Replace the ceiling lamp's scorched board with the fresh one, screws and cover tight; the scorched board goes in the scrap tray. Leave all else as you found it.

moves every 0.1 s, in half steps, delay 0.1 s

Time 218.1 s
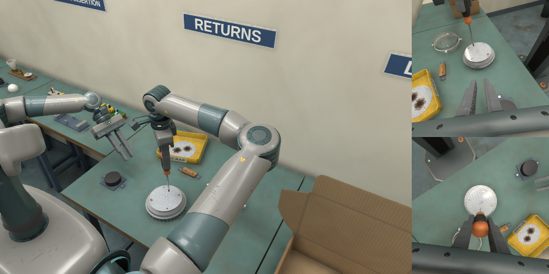C539 R464689441499600501459499591032e532626389 L422712474553571453433500426019e314649463

R524502502503360499500e510526499
R524504502503360499500
R524502502504362498500
R523502504502364497500
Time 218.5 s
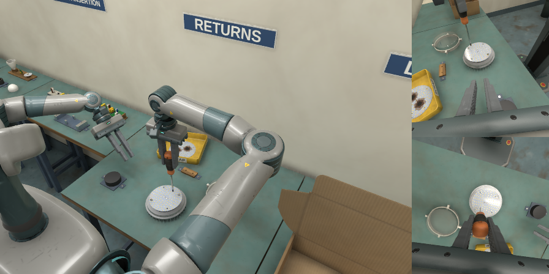C539 R468690442499600501406498533032e535630388 L422712474553571453433500426019e314649463

R521504503502370497500
R518502501501390498500
R513500501501414498500
R510500499501448498500
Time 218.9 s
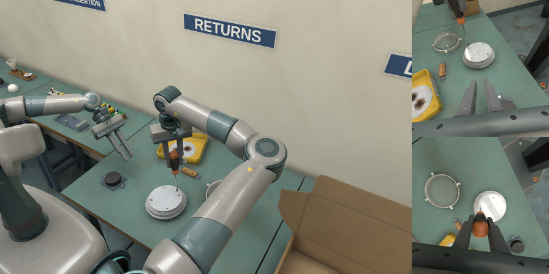C539 R472691443499600501408500461032e536634387 L422712474553571453433500426019e314649463

hold
hold
hold
hold
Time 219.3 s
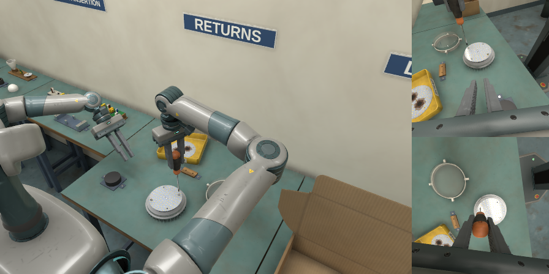C539 R473691444500600501419500441032e537635387 L422712474553571453433500426019e314649463

R500504496499500502500
R501510494
R501516494
R501516494
R500514496
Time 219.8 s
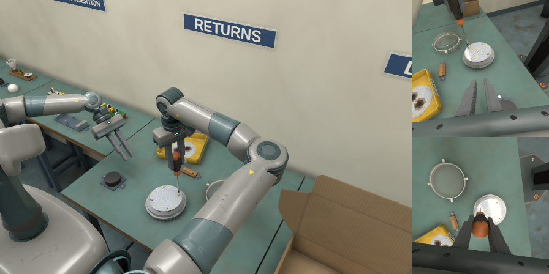C539 R473693443499600501419500441032e537636387 L422712474553571453433500426019e314649463

R500512496
R499508497
R499506497500504500500
R499506497500524500500
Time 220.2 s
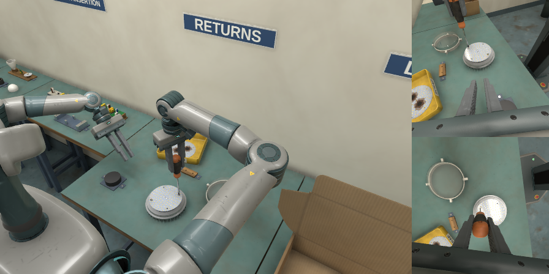C539 R473695443499600501419500441032e537638387 L422712474553571453433500426019e314649463

R499506497500548500500
R499506497500582500500
R499506497500608500500
R499506497500626500500e497490501
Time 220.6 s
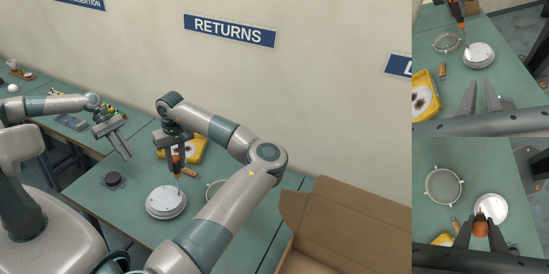C539 R473695443500600501408500461032e537637387 L422712474553571453433500426019e314649463

R499506497500634500500
R499506497500636500500
R499506497500636500500
R499506497500636500500
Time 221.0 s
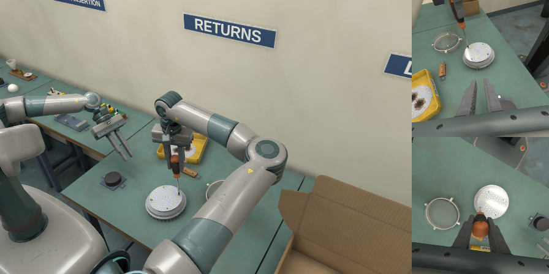C539 R472695443500600501405500533032e537635387 L422712474553571453433500426019e314649463

R499506497500636500500e495484501
R499506497500636500500
R501506498500636500500
R500506500499636502500
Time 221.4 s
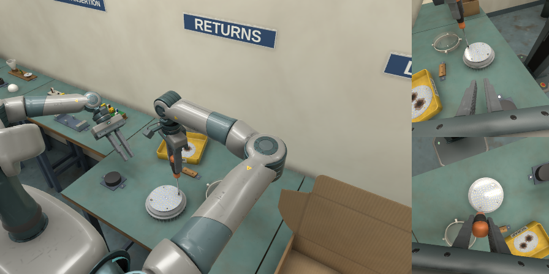C539 R472695443501600501455500589032e536632387 L422712474553571453433500426019e314649463

R501506498499636502500
R501506498500636500500
R501506498500634500500
R501506498500618500500
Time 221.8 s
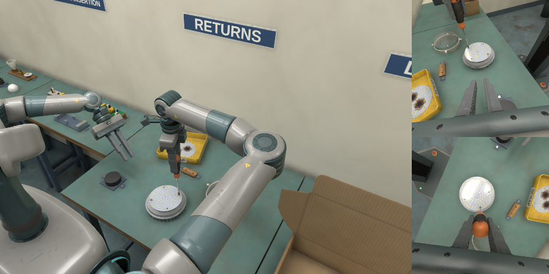C539 R472695443500600500530500595032e536629387 L422712474553571453433500426019e314649463

R501506498500594500500e496486500
R501506498500560500500
hold
R499506497500512500500
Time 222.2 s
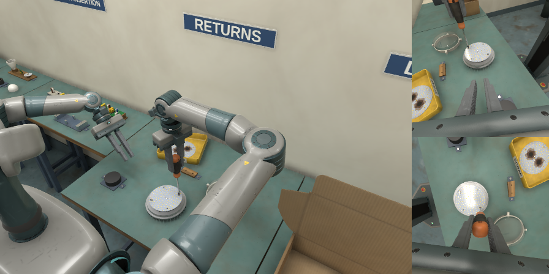C539 R472695444500600499577500563032e535626387 L422712474553571453433500426019e314649463

hold
hold
hold
R500506496500528500500
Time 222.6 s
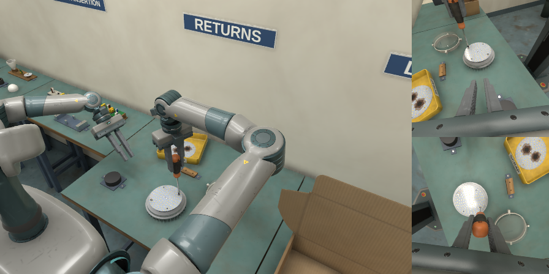C539 R472695444500600499581500559032e535626387 L422712474553571453433500426019e314649463

R502506497500556500500
R502506497500578500500
R501506498500584500500
R501506498500586500500
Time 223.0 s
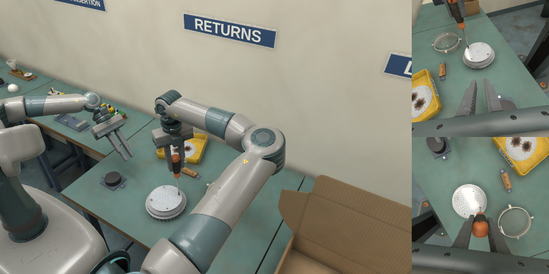C539 R473695444500600499592500538032e535625386 L422712474553571453433500426019e314649463

R502506497500588500500
R502506497500588500500
R502506497500588500500
R502506497500588500500
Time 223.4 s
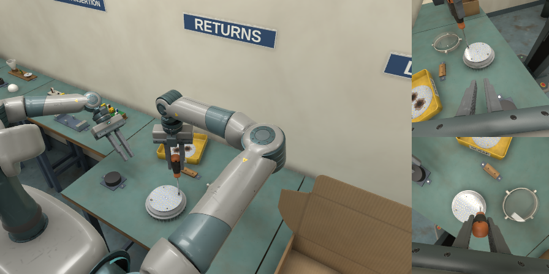C539 R473695444499600499599500490032e535623386 L422712474553571453433500426019e314649463

R500506496500588500500
R500504496500588500500
R500504496500586500500
R502504497500588500500e494482499
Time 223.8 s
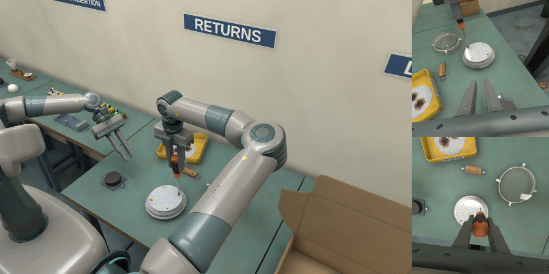C539 R473695444499600499582500443032e535621385 L422712474553571453433500426019e314649463

R502504497500588500500
R500504496500588500500
R500504496500584500500
R500504496500570500500
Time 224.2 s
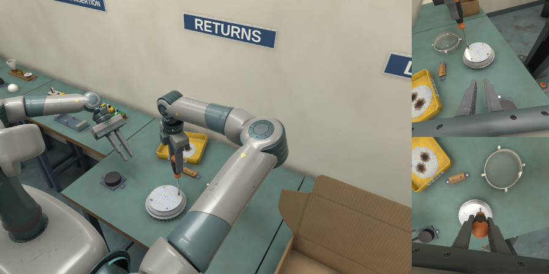C539 R473695443499600500545500411032e534617384 L422712474553571453433500426019e314649463

R499504497500552500500
R501498498500482500500
hold
hold
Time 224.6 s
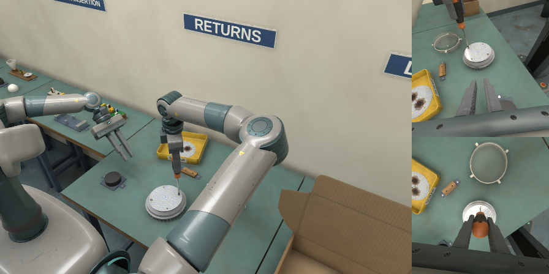C539 R473695443499600500520500402032e534615384 L422712474553571453433500426019e314649463

hold
hold
R500502496
R500504496501500498500
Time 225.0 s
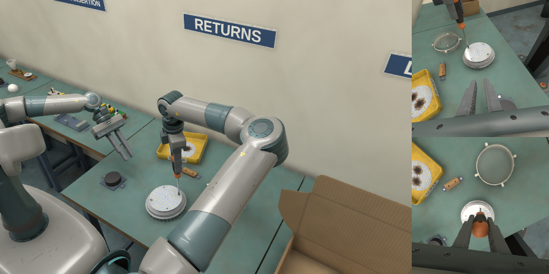C539 R473695443499600500532500405032e534616384 L422712474553571453433500426019e314649463

R500506496501510498500
R500506496501522498500
R502506497500540500500
R502506497500552500500
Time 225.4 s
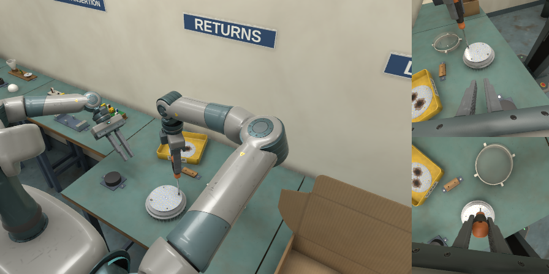C539 R473695443499600500528501404032e534616384 L422712474553571453433500426019e314649463

R502506497500560500500
R502506497500562500500
R502506497500556500500
R502506497500546500500
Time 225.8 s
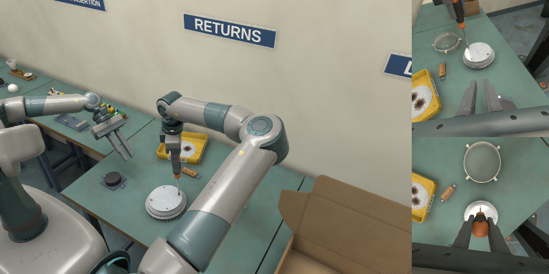C539 R473695443499600501498501400032e534614383 L422712474553571453433500426019e314649463

R501506498500530500500
R501506498500518500500
hold
hold
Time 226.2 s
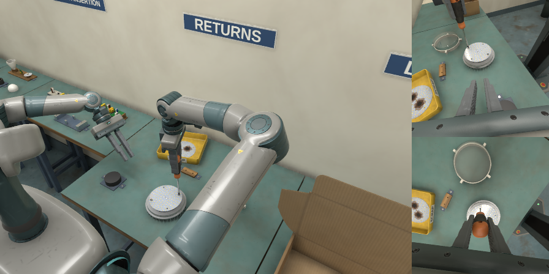C539 R473695443499600501480500402032e533613383 L422712474553571453433500426019e314649463

hold
R500478496501498498500
R500452496502490501500
R497430489508466507500
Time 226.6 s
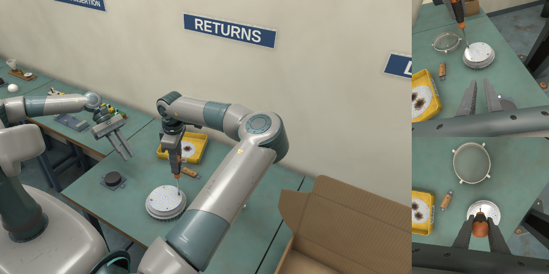C539 R473695443499600501479500402032e533613383 L422712474553571453433500426019e314649463

R492430482514438515500
R491446476522416522500
R492460474530404524500
R489470475535400524500
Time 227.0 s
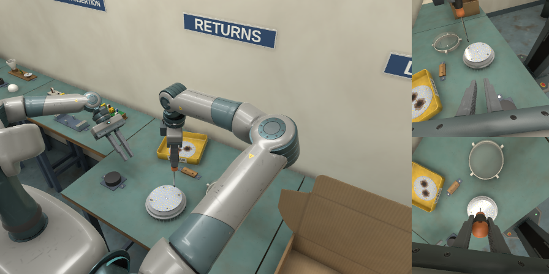C539 R472684441489599507514509401032e539611378 L422712474553571453433500426019e314649463

R487472474541398521500 L502496497500500500537
R487474474546398517500e567560444 L507480483499498497500
R488472472549400514500e562564443 L516460468497496494500
R488472472556404511500 L530434448494492490500
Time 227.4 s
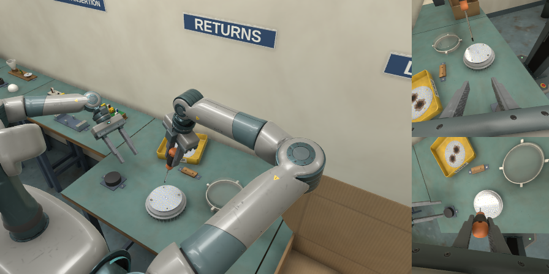C539 R470680437470594518563534430032e551620368 L423710473553570453434500425056e314649463

R488472472560406509500 L540414433491490488500
R490472473565408507500 L545400425490490485500
R491470472569412505500 L548394419488490484500
R491470472573416500500 L548394419487488483500e489478491
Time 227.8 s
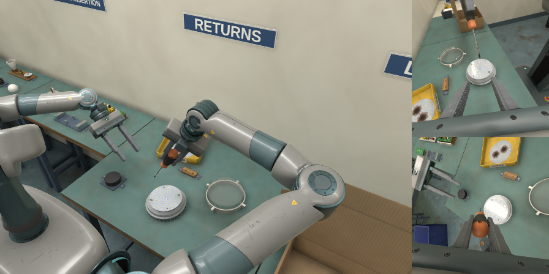C539 R468675433453584528584552486032e560632359 L429697462561564453438502422056e310647461

R489470471579418499500 L548392419487488483500
R488468472583422496500 L549392418487488483500
R489468471584426495500 L548392417488490484500
R493468473586432494500e520578445 L546396420488490484500
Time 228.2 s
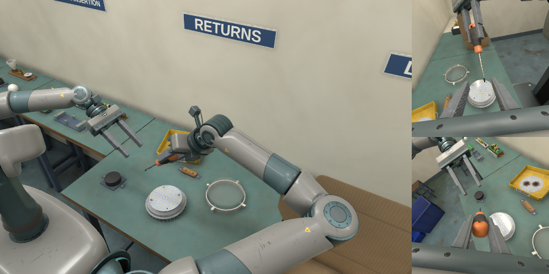C539 R466670429438569537577543547032e567645349 L437679449569555453444501417056e308643459

R493470473585440493500e518576444 L543402425488490484500
R492474477573452493500e511560456 L536418437490492485500
R495480481557466493500 L528438451493494489500
R497488489535480495500 L517462470
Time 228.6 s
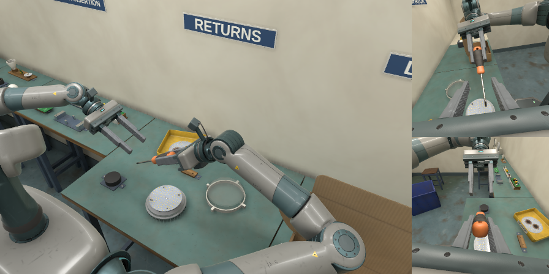C539 R465666425427553543556510582032e570657340 L444664438576546455449501414056e308640459

R499494495 L506482485
R499496497507496499500
hold
L499498497
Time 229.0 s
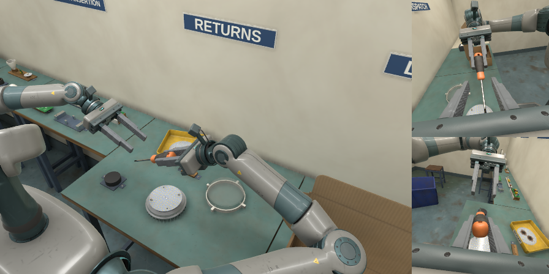C539 R465665424425550544551499586032e571660337 L445661436577544455449500414056e309638459

hold
L510504490
L530514480
L547526469
L560534463
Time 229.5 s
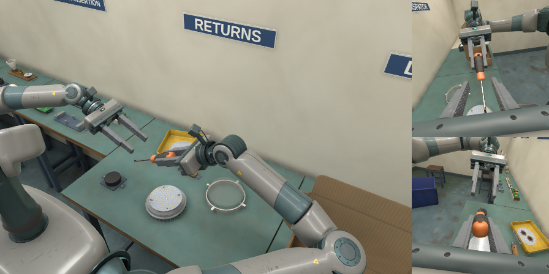C539 R464665424425550544551499586032e571660337 L447662434577544455449500414056e310638460

L562534459498500499500e564492534
L556530463
L542522471
hold
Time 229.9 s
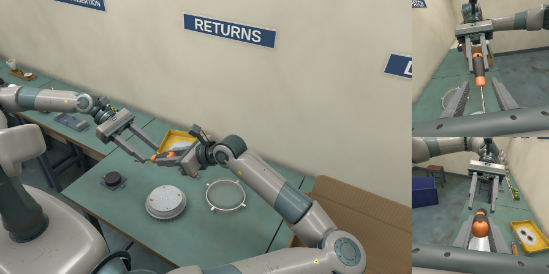C539 R465665424425550544551499586032e571660337 L457667429577544454449500414056e320637465

L509504492
hold
L500498496500500500460
L499498497500500500460
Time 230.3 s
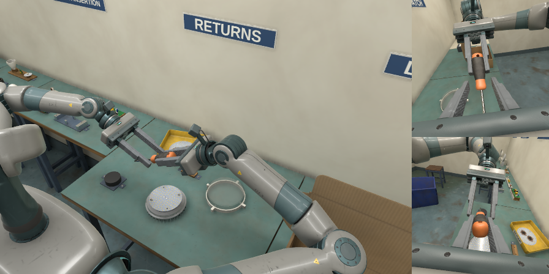C539 R465665424425550544551499586032e571660337 L460669427578543454449500414056e323637467

L499498497502500501460
L499498497502500501473
hold
L499498497500500500500
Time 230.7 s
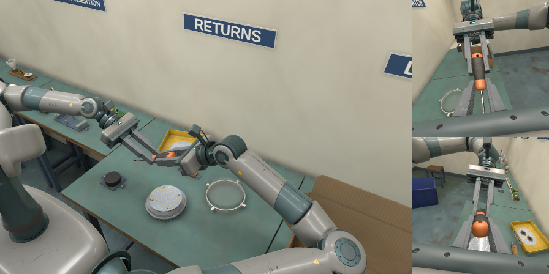C539 R465665424425549544551499586032e571660337 L460669427577544454449500414026e323636467

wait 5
L498500499
hold
hold
hold
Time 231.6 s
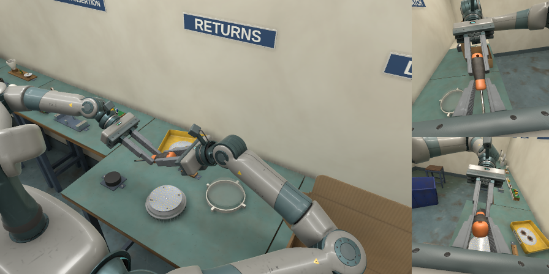C539 R465665424425550544551499586032e571660337 L460669427577544454449500414026e323636467

R499498497500500500528
hold
hold
hold
hold
R499498497
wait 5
R498500496
